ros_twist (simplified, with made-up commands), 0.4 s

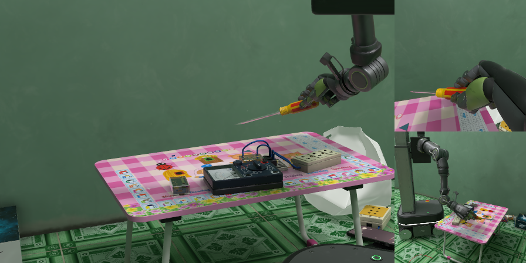R 351 -592 410, 73 9 -67, 27 -95 17, 14, tips 17 37 112, 25 64 113, 1 69 115, -12 46 59, -26 43 54. Camera -175 918 766, 47 -85 -26, -88 -47 -5

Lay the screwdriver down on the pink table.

twist: {linear: {x: -0.001, y: 0.000, z: -0.063}, angular: {x: 0.00, y: 0.00, z: 0.00}}
gripper: {position: 0.001}
thumb: {thumb_x: 0.000, thumb_y: 0.000, thumb_z: 0.000}
index: {index_x: 0.000, index_y: 0.000, index_z: 0.000}
middle: {middle_x: 0.000, middle_y: 0.000, middle_z: 0.000}
ring: {ring_x: 0.000, ring_y: 0.000, ring_z: 0.000}
little: {little_x: 0.000, little_y: 0.000, little_z: 0.000}
